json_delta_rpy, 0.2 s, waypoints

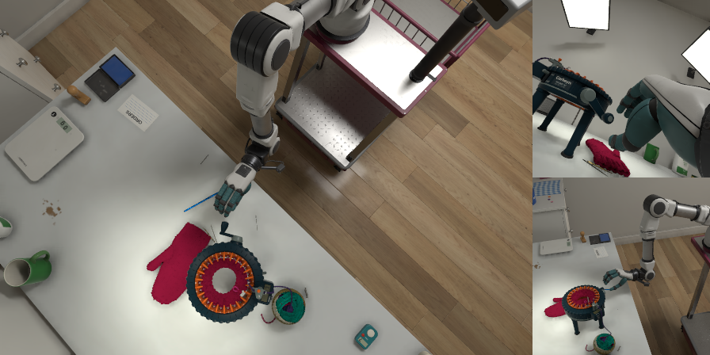R 951 77 100, 86 27 -43, 44 1 90, 40, tips 14 19 124, 21 74 126, 4 74 125, -12 75 122. Camera 937 216 1047, -13 -13 -98, -70 71 0

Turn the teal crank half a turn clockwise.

{"arm": {"position": {"x": 12.3, "y": 9.4, "z": 1.4}, "grip": 0.32, "thumb": {"thumb_x": 1.0, "thumb_y": 5.0, "thumb_z": 0.0}, "index": {"index_x": 0.0, "index_y": -6.0, "index_z": -1.0}, "middle": {"middle_x": 0.0, "middle_y": -4.0, "middle_z": 0.0}, "ring": {"ring_x": 0.0, "ring_y": -5.0, "ring_z": 0.0}}}
